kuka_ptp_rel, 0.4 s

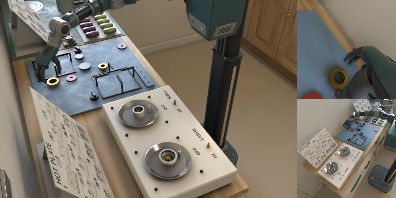R joints 77 36 -83 60 80 -48 3, 733 -184 920, -1 0 -100, 93 38 -1, 67, tips 15 6 124, 24 87 125, 7 88 125, -10 40 66, -21 39 60. Torso joints 712. Base. Camera 829 1064 1767, -32 -69 -65, -90 43 -2

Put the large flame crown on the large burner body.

PTP_REL {A1 -1.85, A2 -0.63, A3 0.25, A4 -1.53, A5 -0.17, A6 1.68, A7 -1.11}
GRIP(67.0)
